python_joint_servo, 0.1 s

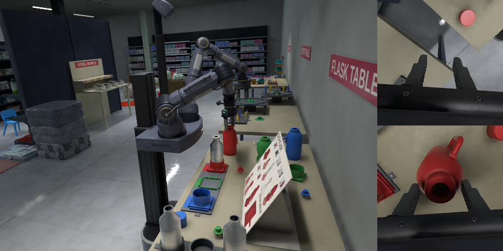R joints -22 69 42 94 -62 64 -61, 338 146 186, 0 0 -100, 42 91 0, 66. L joints 28 13 3 101 -22 59 -70, 389 418 306, 0 0 -100, -82 -57 0, 41. Torso joints 583. Base. Camera 572 -1365 690, -30 90 -30, 95 30 -6
right.servo_j([-0.375, 1.204, 0.726, 1.642, -1.080, 1.114, -1.072])
right.gripper.move(0.066)
left.servo_j([0.497, 0.231, 0.061, 1.761, -0.385, 1.029, -1.226])
left.gripper.move(0.041)
torso.move(0.583)
base.move(0.000, 0.000, 0.000)

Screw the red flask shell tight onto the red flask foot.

right.servo_j([-0.377, 1.207, 0.725, 1.641, -1.080, 1.114, -1.072])
right.gripper.move(0.042)
